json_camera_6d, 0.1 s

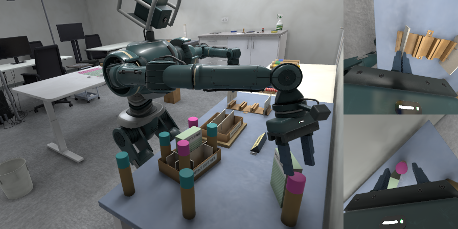R 299 118 510, 22 97 10, -90 24 -36, 59. L 357 -145 1279, 8 91 40, 78 19 -60, 2. Base. Camera 527, -8 -91 -41
{"right": {"position": [0.299, 0.118, 0.510], "rotation": [0.371, 0.014, -0.929, -0.902, 0.243, -0.356], "gripper": 0.059}, "left": {"position": [0.357, -0.145, 1.279], "rotation": [0.619, -0.361, 0.697, 0.781, 0.191, -0.595], "gripper": 0.002}, "base": [0.000, 0.000, 0.000]}

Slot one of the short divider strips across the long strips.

{"right": {"position": [0.299, 0.119, 0.510], "rotation": [0.371, 0.014, -0.929, -0.902, 0.243, -0.356], "gripper": 0.059}, "left": {"position": [0.353, -0.166, 1.265], "rotation": [0.716, -0.333, 0.614, 0.694, 0.245, -0.677], "gripper": 0.000}, "base": [0.000, 0.000, 0.000]}
